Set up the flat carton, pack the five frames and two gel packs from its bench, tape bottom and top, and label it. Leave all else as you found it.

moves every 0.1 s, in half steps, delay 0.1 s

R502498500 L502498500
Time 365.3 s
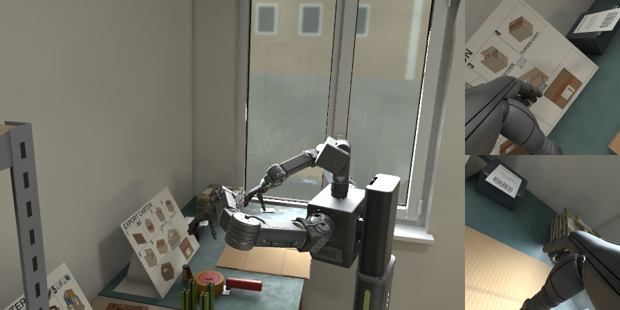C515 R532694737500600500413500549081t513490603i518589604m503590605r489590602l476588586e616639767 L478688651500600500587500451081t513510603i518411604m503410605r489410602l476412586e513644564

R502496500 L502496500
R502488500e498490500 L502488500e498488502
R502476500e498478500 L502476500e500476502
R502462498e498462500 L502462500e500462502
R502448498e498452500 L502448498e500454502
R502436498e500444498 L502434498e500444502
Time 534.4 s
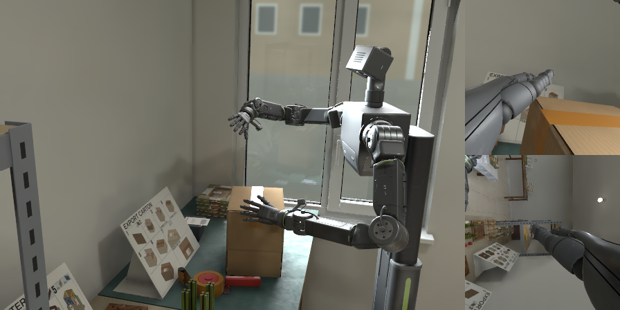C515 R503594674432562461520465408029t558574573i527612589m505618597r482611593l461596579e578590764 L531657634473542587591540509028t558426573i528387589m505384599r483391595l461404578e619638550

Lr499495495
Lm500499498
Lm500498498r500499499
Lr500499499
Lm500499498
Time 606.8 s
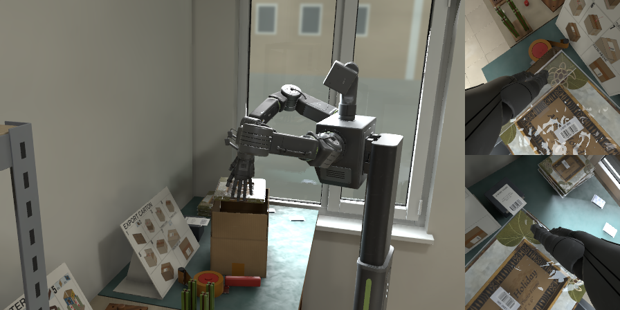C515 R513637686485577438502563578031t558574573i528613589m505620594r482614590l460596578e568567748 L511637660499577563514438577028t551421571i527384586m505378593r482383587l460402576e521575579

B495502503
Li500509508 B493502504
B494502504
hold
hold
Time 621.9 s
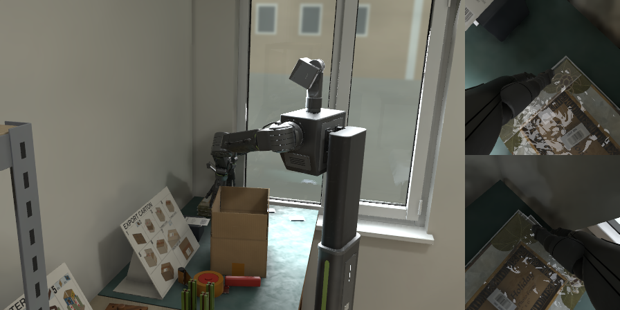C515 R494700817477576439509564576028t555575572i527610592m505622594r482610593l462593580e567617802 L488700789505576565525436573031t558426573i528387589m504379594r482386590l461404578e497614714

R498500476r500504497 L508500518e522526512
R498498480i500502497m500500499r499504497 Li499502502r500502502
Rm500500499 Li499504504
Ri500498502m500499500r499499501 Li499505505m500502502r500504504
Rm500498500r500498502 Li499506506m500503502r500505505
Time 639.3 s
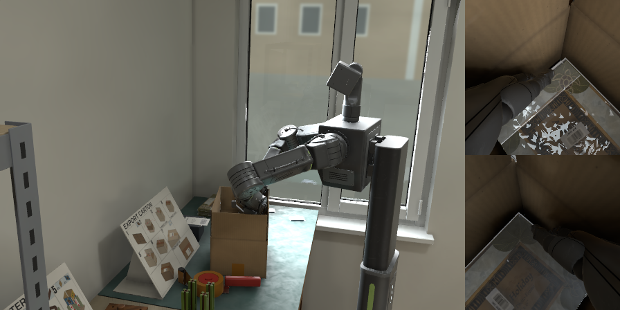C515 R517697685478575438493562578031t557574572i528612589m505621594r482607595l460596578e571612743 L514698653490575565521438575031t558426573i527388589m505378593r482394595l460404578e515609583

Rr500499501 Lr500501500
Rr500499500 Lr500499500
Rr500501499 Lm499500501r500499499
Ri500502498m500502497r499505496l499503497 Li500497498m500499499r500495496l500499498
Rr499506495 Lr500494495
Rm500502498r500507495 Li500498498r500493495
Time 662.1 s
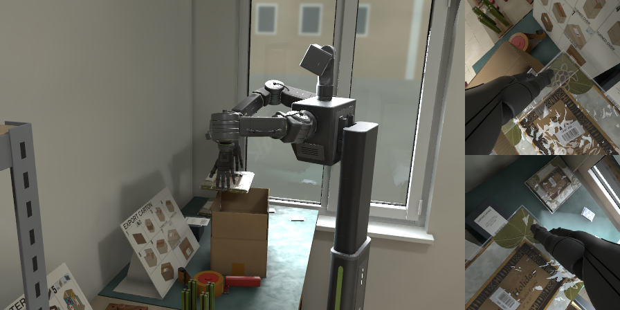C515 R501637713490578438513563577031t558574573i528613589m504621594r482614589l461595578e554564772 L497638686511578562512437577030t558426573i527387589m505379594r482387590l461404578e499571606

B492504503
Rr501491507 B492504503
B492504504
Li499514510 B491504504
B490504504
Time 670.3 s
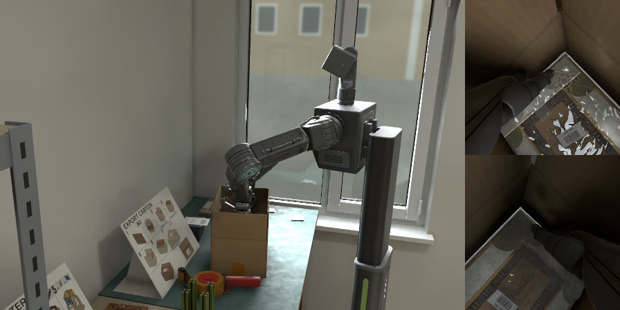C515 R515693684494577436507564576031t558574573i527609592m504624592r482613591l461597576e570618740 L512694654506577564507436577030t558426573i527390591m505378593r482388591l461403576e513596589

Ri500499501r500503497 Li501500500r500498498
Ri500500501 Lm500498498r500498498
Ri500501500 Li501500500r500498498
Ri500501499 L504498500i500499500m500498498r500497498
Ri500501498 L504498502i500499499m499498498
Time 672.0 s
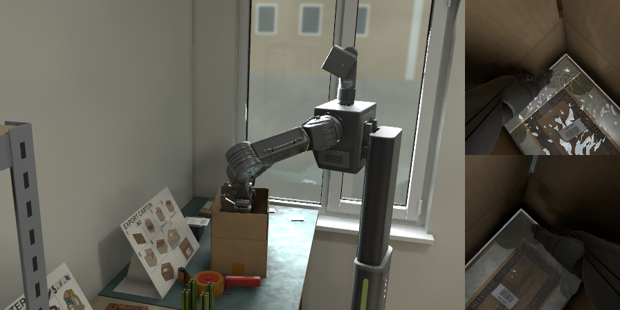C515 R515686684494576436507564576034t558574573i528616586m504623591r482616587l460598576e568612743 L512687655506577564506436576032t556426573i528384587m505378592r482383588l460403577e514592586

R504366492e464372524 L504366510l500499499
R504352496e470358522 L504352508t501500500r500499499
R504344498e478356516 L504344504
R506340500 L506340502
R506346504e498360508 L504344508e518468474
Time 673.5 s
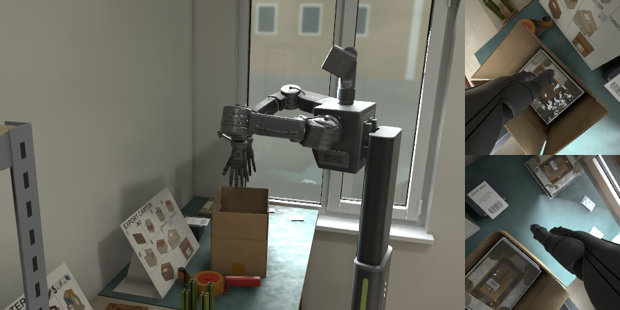C515 R516640709496576435509565575034t558574573i527616586m504624591r482616587l460598576e574567764 L508634691511574566509433574034t558427573i528385586m505376591r481382586l460402576e505565612

R506510602504502498500 L496518616496502500500
R504508576 L498514584
R504504544 L500508548
L502504520500500500500
hold
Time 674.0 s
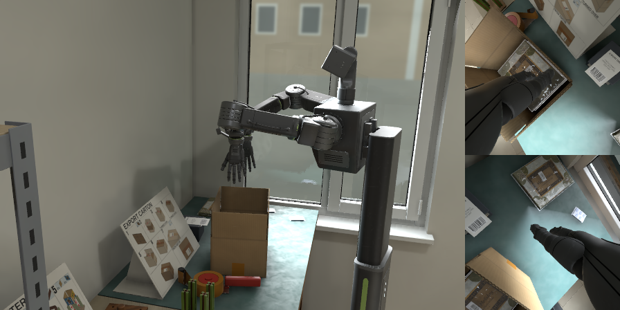C515 R516641726497577436510564576034t558574573i527616586m504624591r482616587l460598576e579568769 L507637710512576564509435575034t558427573i528385586m505376591r481382586l460402576e504567629

R502498498502500500500
hold
hold
L502498500
hold
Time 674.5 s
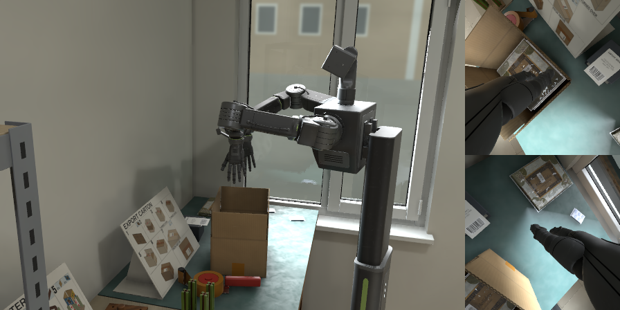C515 R516641726497577436510563577034t558574573i527616586m504624591r482616587l460598576e579568769 L507637710512576564509435575034t558427573i528385586m505376591r481382586l460402576e504567629

R504500500
L500498498
L500498498
hold
hold
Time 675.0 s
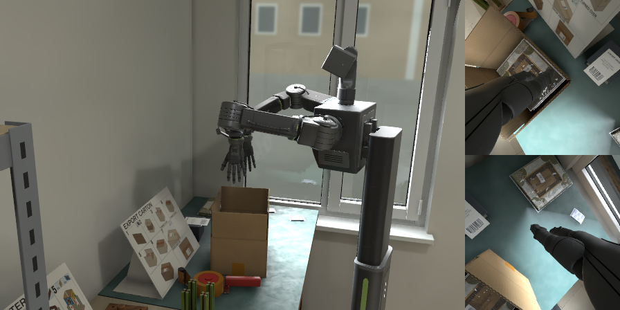C515 R516642726497577437510563577034t558574573i527616586m504624591r482616587l460598576e579568769 L507637710512576564509435575034t558427573i528385586m505376591r481382586l460402576e504567629

R502498500
B505498498
B515494496
B525489493
B534485491
B541483489
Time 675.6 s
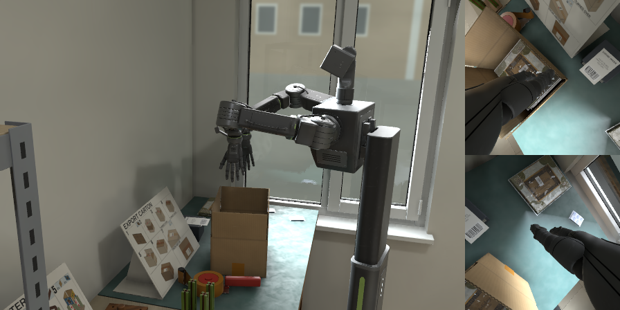C515 R513641733496578437511563577034t558574573i527616586m504624591r482616587l460598576e575569778 L503636717513576564511435575034t558427573i528385586m505376591r481382586l460402576e498567640

B545481488
B547480487
B546480488
B542482489
B536484490
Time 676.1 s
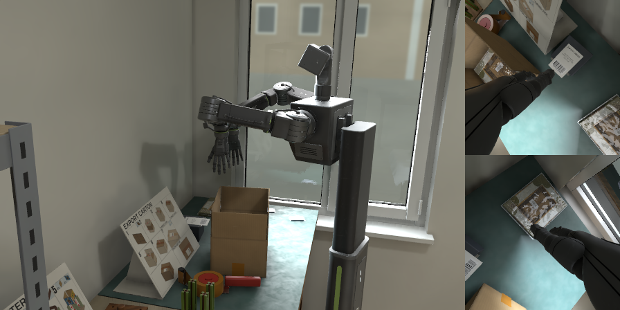C515 R500642760493577437515564576034t558574573i527616586m504624591r482616587l460598576e565568801 L490637745516576563514435575034t558427573i528385586m505376591r481382586l460402576e481567666

B528488492
B518492495
B508497498
hold
hold
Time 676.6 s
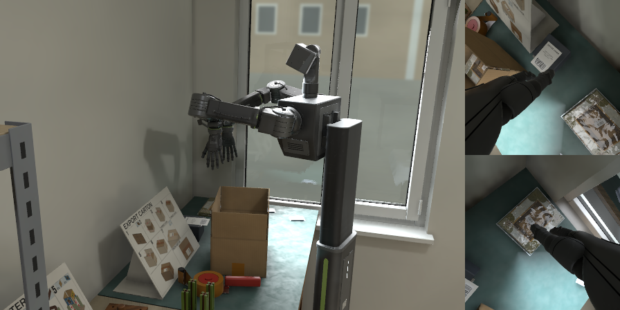C515 R495642772492577437516564575034t558574573i527616586m504624591r482616587l460598576e562568810 L485637757517576563515435575034t558427573i528385586m505376591r481382586l460402576e476567675

hold
hold
hold
hold
hold
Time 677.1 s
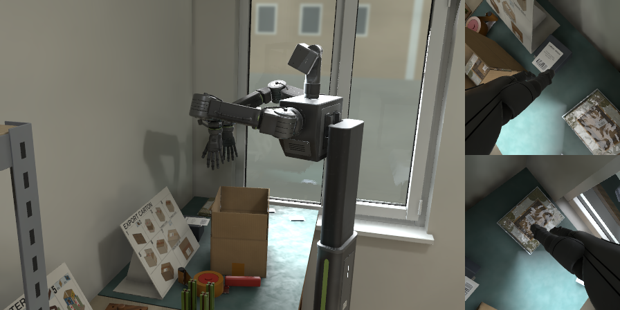C515 R495642771492577437516563576034t558574573i527616586m504624591r482616587l460598576e561568809 L485637756517576563515435574034t558427573i528385586m505376591r481382586l460402576e476567675

hold
hold
hold
hold
hold
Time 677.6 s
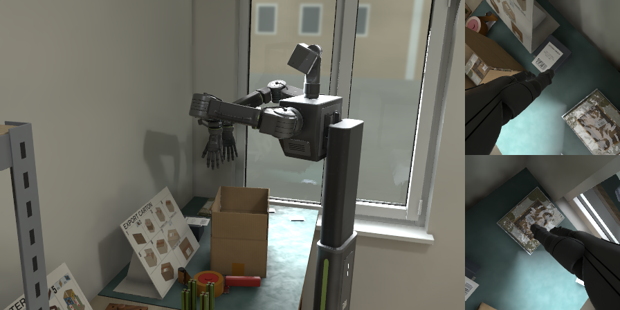C515 R495641771492577437516563576034t558574573i527616586m504624591r482616587l460598576e561568809 L485636756517576563515435574034t558427573i528385586m505376591r481382586l460402576e476567675

R502502500 L502502500
R504508498e498512498 L502508498e500512502
R504520498e498526498 L504520498e500524502
R504536498e498542498 L502536498e500540502
R502552500e498556498 L502552498e500554502
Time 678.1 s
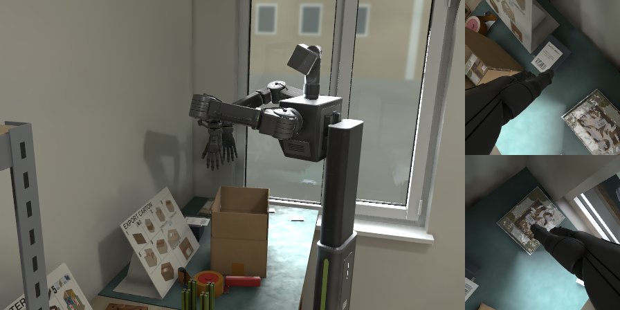C515 R495643771492577437516563576034t558574573i527616586m504624591r482616587l460598576e561571809 L485639756517576563515435574034t558427573i528385586m505376591r481382586l460402576e476570675

R502566500e496566498 L502566500e500566504
R502574500e496572498 L502574500e500572504
R502572498e496572498 L502572500e500572504
R502566498e496570498 L502566498e500568502
R502562498e498566498 L502562498e500566502
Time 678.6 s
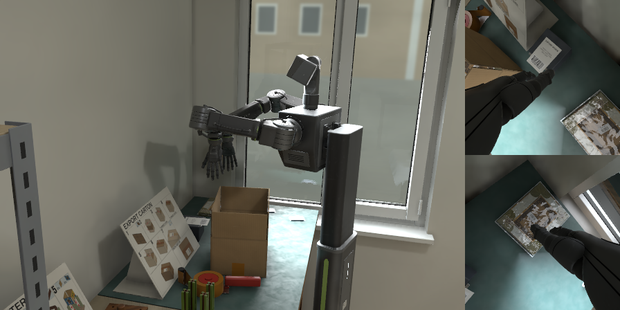C515 R495657771492577437516563576034t558574573i527616586m504624591r482616587l460598576e561584809 L485652756517576563515435574034t558427573i528385586m505376591r481382586l460402576e476583676

R502562500e498566498 L502562498e500566502
R502560500e498566498 L502562498e500566502
R502562500e498566500 L502562498e500566502
R502560498e498564500 L502560500e500562502
R502556498e498560498 L502556500e500558504
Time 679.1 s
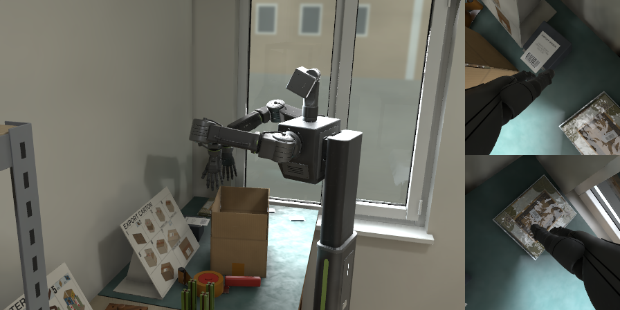C515 R495669771492577437516563576034t558574573i527616586m504624591r482616587l460598576e561596809 L485664756517576563515435574034t558427573i528385586m505376591r481382586l460402576e476595676

R502554498e498558498 L502554500e500558502
R504554500e498558498 L504554498e500558502
R504556500e498560500 L504554498e500560502
R502552500e498556500 L502552498e500556502
R502542498e498550498 L502542500e500550502
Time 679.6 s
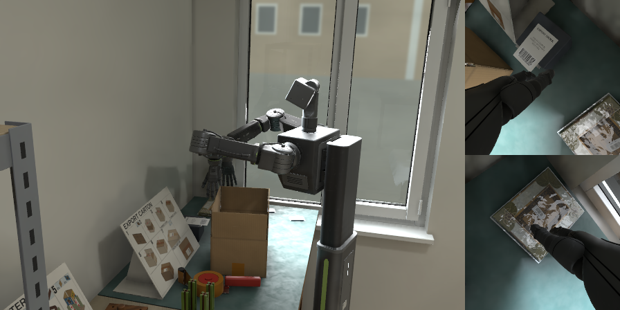C515 R495680771492577437516563576034t558574573i527616586m504624591r482616587l460598576e561607809 L485675756517576563515435574034t558427573i528385586m505376591r481382586l460402576e476606676

R502528498e500538498 L502528500e502538500
hold
L502504498
hold
hold
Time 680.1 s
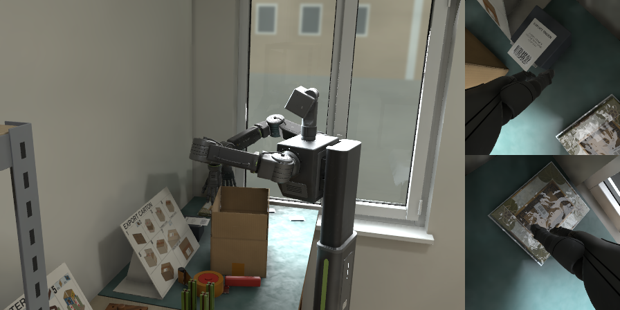C515 R495685771492577437516563576034t558574573i527616586m504624591r482616587l460598576e562612809 L485680756517576563515435574034t558427573i528385586m505376591r481382586l460402576e476610675

hold
R502502522 L502506518
R504506548 L504512540498500500500e510498550
R504510578500502500500 L504520564e518498578
R504514602e522508518 L506524582496502500500e524506592
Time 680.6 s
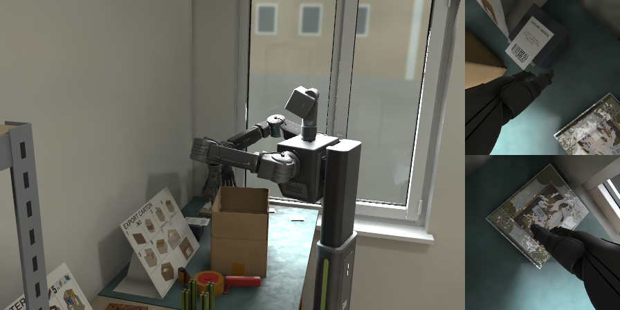C515 R495685777492577437516563576034t558574573i527616586m504624591r482616587l460598576e563612811 L485681760517576562515435575034t558427573i528385586m505376591r481382586l460402576e477610681

R504516616500504500500e518504514 L504528588e526520592
R503516620502504500500 L504528586498500498500
R501516620502506500500 L504528580
R499518620500506500500 L504528574500500498500
R497518622500506500500 L506530570
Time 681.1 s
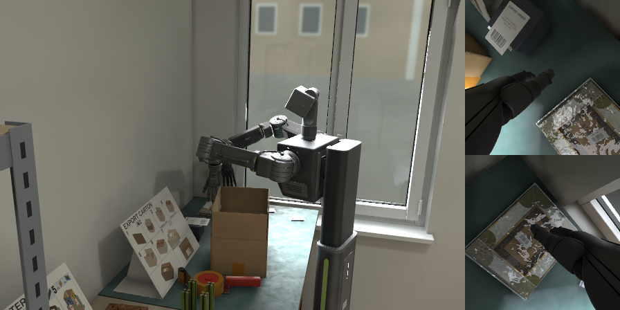C515 R495689800490577437519564575034t558574573i527616586m504624591r482616587l460598576e567614814 L485687777518577561515437576034t558427573i528385586m505376591r481382586l460402576e482615698

R497518618498506500500 L504528568502500498500
R496516602 L504524558
R498512580500504500500 L504520544
R498506550
L502506510
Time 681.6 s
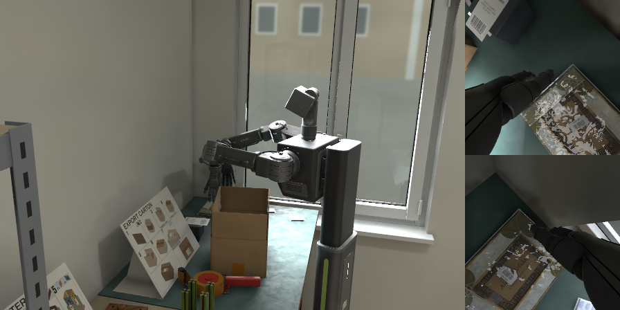C515 R494692819489576436521565573034t558574573i527616586m504624591r482616587l460598576e566621814 L486692788519577561514436576034t558427573i528385586m505376591r481382586l460402576e488621708

hold
hold
hold
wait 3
R500498494 L500498496
hold
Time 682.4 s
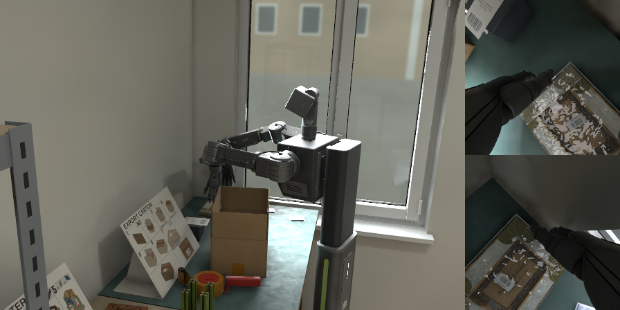C515 R493692820488576437521564574034t558574573i527616586m504624591r482616587l460598576e566621814 L485692789519577561514436576034t558427573i528385586m505376591r481382586l460402576e488622709

hold
hold
hold
R502512500i500497503m500497503r500497503 L502514496502500502500i499503503m500503503l501502502
R502530502500500502500 L504530496502500504500
R502552504500498504500 L504552496
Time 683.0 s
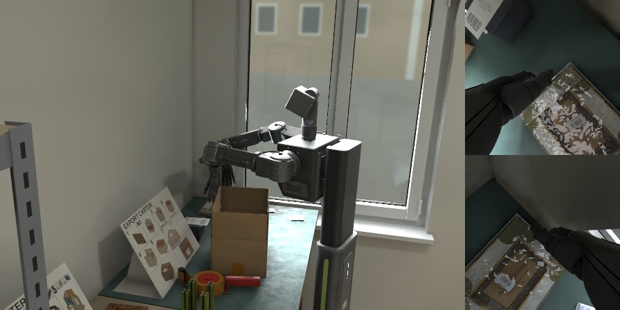C515 R493694821488576437521564574032t558574573i527614588m504622593r482615589l460598576e565622813 L485694789519577562515436575032t558427573i527387588m505378593r481382586l461403577e488622709

R502566504 L506566496502498504500i500501501l500501501
R502574502 L504576498502498504500
R502576498502500502500l500503497 L504576498r500497496
R502564494t499500500i500500499m500498502r500498502 L504564502t499500500i500502502
R502548488t498501500i500499501m500496503r500497503l500501498 L504548506t498498500i500503503m500502501r500499498l500501501
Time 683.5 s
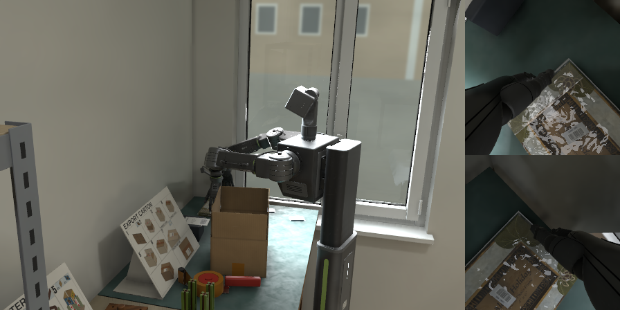C515 R493707821487576437519565574030t558574573i527613589m504620594r482613590l460600574e564631812 L486707789517576562516436575030t558426573i527388589m505379594r482381585l461404578e490630711

R500528482t497502499i499496503m500494504r501495504l500499501 L506528514t496497499i500504503m500503503r500501500l501502502
R498512478t496503499i499495504m500494504r501495504l500498502 L508512520t496497499i500504503m500504503
R496504478t501499500i500501499m500504497r500503498l501496504 L508504522t499499500i499503502m500505503
R496500478r499504497 L506500518t498499499i499505503m500504502l500501501e520522516
Rt503498501i501502498m501505496r499503497 L506498514i499507505l500501501
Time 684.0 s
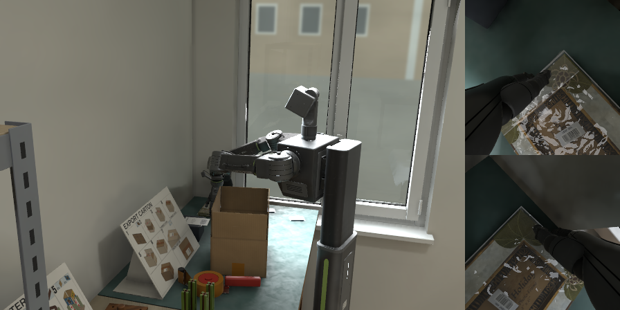C515 R493711819487577438519564575031t556575572i527614588m504621594r482616589l460596577e563632811 L487711792516577562516436575027t555424572i527388589m505381595r482384589l462406580e494634714

R498500486m501502499 Lt500501500
Ri501496503r500497502 Lt498499499l500501500
Ri501495505m500498502r500495503 Lt497498499
Ri501493506m500496503r500494505 Lt497498499l500500499
Ri501492507r500493505 Lt505504502i500500501m500498499r500503502l499497497
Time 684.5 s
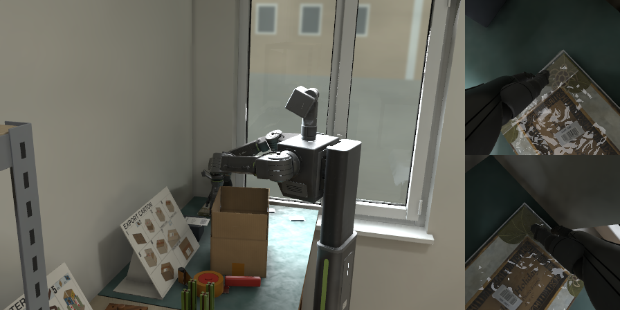C515 R493711818487577438519563575034t558574573i527617585m505624591r482618585l461596578e563632811 L487711793516577562516437576025t551422571i527387589m505381595r482384588l462408581e495636715

Ri501491507m500496503r500493506 Lt506504502r500503502
R500494490i500491508m500496503r500493507 L504494502t506504502r500503502
R500484490i500491508r500493507 L504484502i500502501r500504502
R500472490i500491508m499497503r499492507 L504472502r500504502e496496496
R500462490i500491507m499497503 L504462502r500504501e494492496
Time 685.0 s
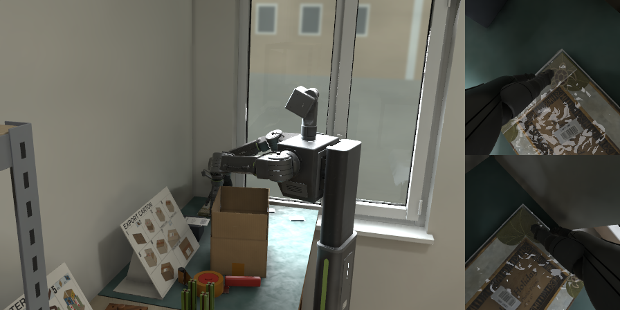C515 R493710818487577438519563575032t558574573i528615587m505621593r483616588l461596578e563631811 L487710793516577561516437576032t557426573i527384587m505378593r482384588l461405578e494635714

R500462488i500490507r499492506 L504462502e494496494
R500472488i500490507m500497502r499492506 L504472502i500503501r500504500
R500482488 Li500503502m500502502r500504501
Rr500492506 Li500504502m500503502r500502501
Li501505502m500504503r500504503
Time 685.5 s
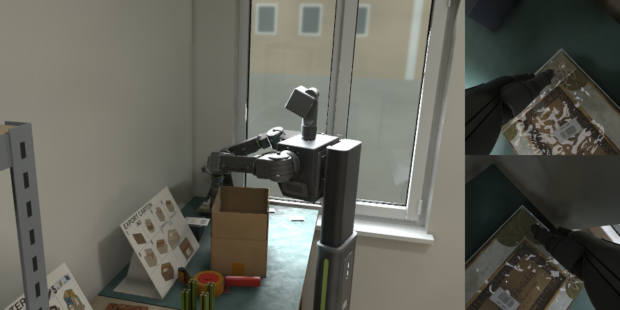C515 R493705818487577438519563575030t558574573i527613589m505620595r482614590l461596578e564628812 L487705793516577561516437576033t558426573i527383586m505377592r482384585l461405578e493634713

Ri500491507m500499501 Li501504501r500505504
Li501504501m500505504r500506505
Li500505502r500506506
R500494490e492498494 L504492502i500506505m500506505r500507507
R500484490m500500501e492488494 L504482502i500507506m500507505r500507508e504490504
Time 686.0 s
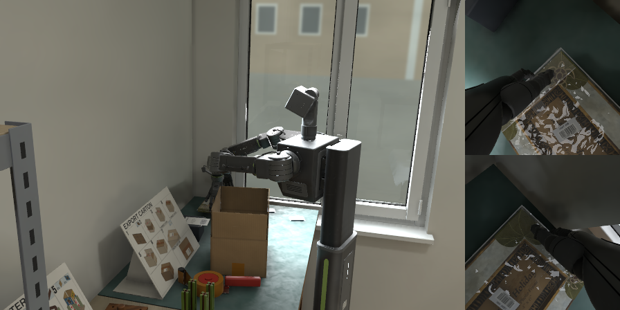C515 R493705818487577438519563575030t558574573i527613589m505619595r482613590l461596578e564628812 L487705793516577561516437576033t558426573i528384583m505377592r482383585l461405578e493633713

R500470490m500501500e492474494 L504468502i500507507m500507506r501508508e504476504
R500454488e492460494 L504452502i500507507r501508508e504462504
R500440488m500500499e492448494 L504440502i500507507m500507506r501510509e504448504
R500428488e494440496 L504428504i499508507r501510509e504436504
R500420488e496436496 L504420504i499507506r501511509e502432504
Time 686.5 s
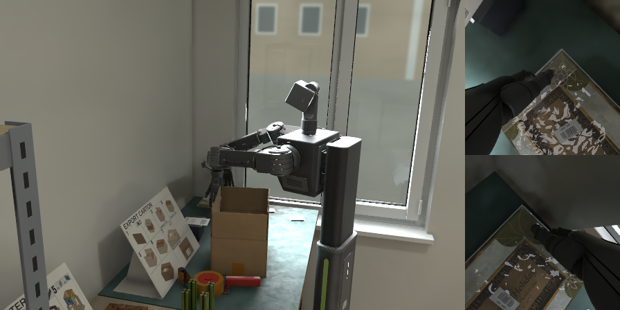C515 R493696819487578438519563575031t558574573i528613589m505620594r482614590l461596578e564619812 L487697793516577561516437576031t558426573i528386587m505379594r482384588l461405578e493625713

R498424488e494438496 L504424504i499508507e502436504
R498434486e494444496 L504432504i499509507e504442504
R500438486i499490506e494446494 L504434504i499508507r501511508e504444504
R500438486r499492506e494446494 L504434504i499508507e504444504
R500438486i499489507e494446494 L504434504i499509507e504442504
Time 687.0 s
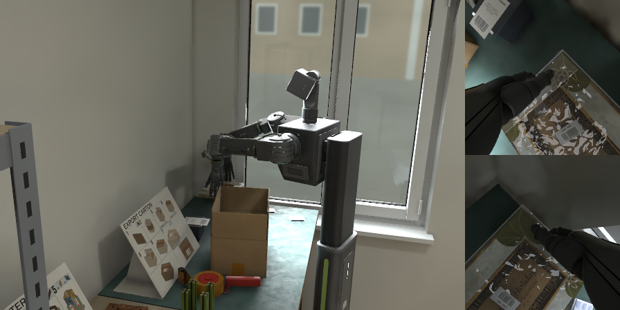C515 R493683819487578438519563575031t558574573i527613588m505621594r482614589l461596578e564606813 L487683793516578561516437576030t558426573i528387588m505380595r482386590l461405578e492612713

R500436486e494444494 L504434504e504442504
R500434486e494444494 L504432504i499509507m500504503e504440504
R500434486i500489508r500491507e494444494 L504432506m500503502r501510507e504440506
R498438486e494448494 L504438506e506444506
R498440486i500488509m500500501r500490507e492450494 L506438506e506448506
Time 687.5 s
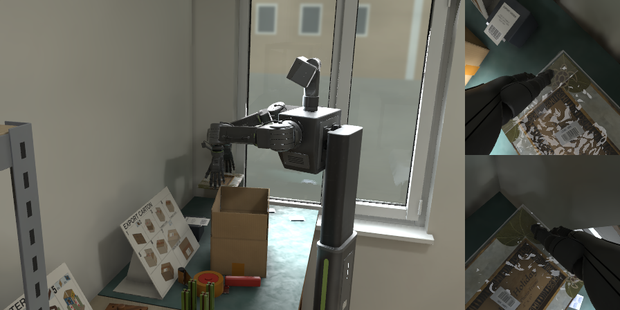C515 R493671819488578438519563575031t558574573i527614588m505621593r482615589l461596578e564594813 L487671793516578561516437576030t558426573i528387589m505381595r482386590l461405578e492600713

R498440486e492448494 L506438504m500502502e504446504
R500442486m500499501e494450494 L506440504e504448504
R500450486i500487509e492454494 L504448504e506452506
R500462486r500490507e492466492 L504460504m500502501e508464506
Rr500490507
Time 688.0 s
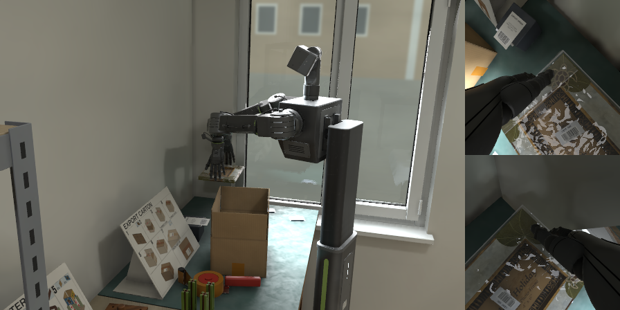C515 R493661819488578438519563575031t558574573i527613588m505621594r482614589l461596578e564583812 L487661793516578561516437576030t558426573i528387589m505381595r482386590l461405578e492590713

Ri499487509 L504486506m500501501
Rr500490507 Li499510507
hold
Lr502511507
Lm499501501
Ri500487509
R500494480 L506494500m500501500
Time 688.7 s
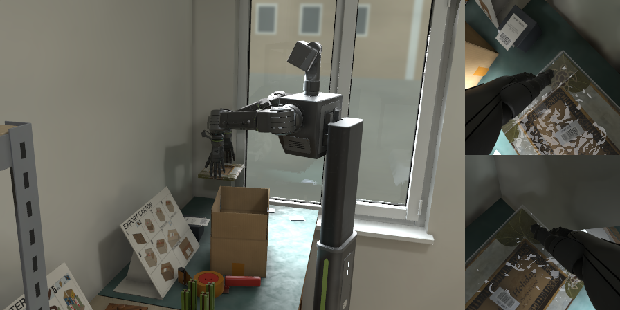C515 R493660819488578438519563575031t558574573i527613589m505621594r482614590l461596578e564582812 L486660793516578561516437576030t558426573i528387589m504380595r482386589l461405578e493588713

R500482460 L506482480m500501500
R500468434496498500500 L508468452r501511508
R498450400i499487510 L508448418504498498500i498511507
R497436374496496502500r500490508 L508434392504496498500
R497426356496496502500e498466500 L507426374i498511508e434434382
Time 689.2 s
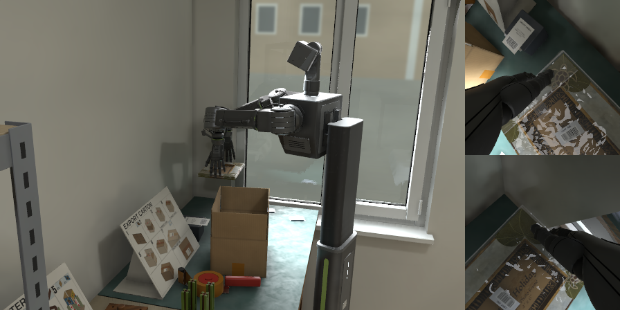C515 R493654809488578438519563576031t558574573i527613589m505620594r482614590l461596578e565576813 L487654782515578561515437576030t558426573i527387588m504380594r482386590l461405578e484582702

R499424348e490442488 L509424368504496498500m501500500e445418380
R501428348494496500500i500486509e480442478 L509428366504496498500r502511508e455420376
R503434346494494500500 L511434364504496498500
R503448344r500489507 L511448360504496498500
R501462338494494500500i499487508 L509462358504496498500i499512509m500500501r502512509
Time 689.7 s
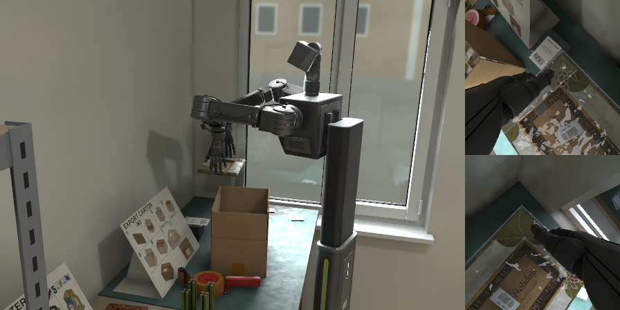C515 R493641782490578438517563576030t558574573i528612590m505620594r482613590l461596578e563565810 L488641755513577562513437576031t558426573i527386588m505380594r482386589l461405578e476568677

R501476336 L509476354504496498500
R501486332496496500500 L509486352
R501492332496496500500 L509492350504496498500i499513509m500501500e515500350
R501496330494494500500e436494426 L511496350
R503498330r500491506 L509498350502496500500
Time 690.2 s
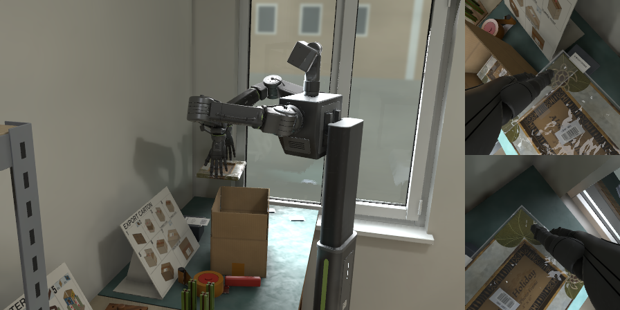C515 R493638752492578438515562577030t558574573i527612589m505620594r482613590l461596578e553561799 L489638725512577562511436576030t558426573i528387589m505380594r482386590l461405578e476566647

R503498336494496502500i500488508 L511498356502496500500
R505498356494496502500 L511498376502496500500
R503498382e460516440 L512498404504496498500i498513508r501512508
R504498422e474518462 L510498442
R504498454e484516478
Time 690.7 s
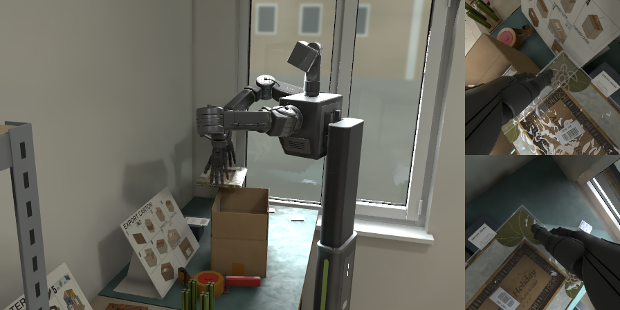C515 R493638727493578438513563577030t558574573i527613589m505620594r482614589l461596578e543561786 L490638700511577563509437577030t558426573i527387589m505380594r482387590l461405578e487571621

Re492512490
hold
Li499513509
R504498488496500500500 Lr502512508
L506498506
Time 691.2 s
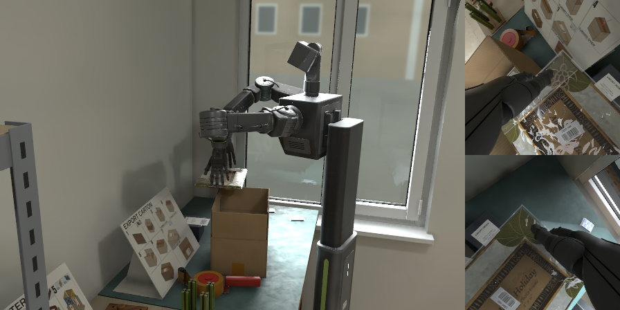C515 R493638726493578437513563577031t558574573i528613589m505621594r482614589l461596578e543562785 L490638699511578562509437577030t558426573i527387588m505380594r482386590l461405578e488572619

Ri499487509r500490508
hold
Li498513509
hold
Ri499486509r500489508 B499501500
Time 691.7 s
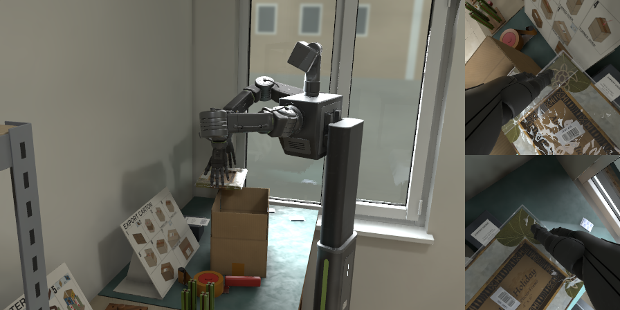C515 R493638726493578438513563577031t558574573i527613589m505621594r482614590l461596578e543562785 L490638699511577562509437577030t558426573i527388589m505380594r482387590l461405578e488572619

Li498513509r502511507 B497502500
B495502501
B494502501
Rr501489507 B494503501
Rr501488507 B493504501
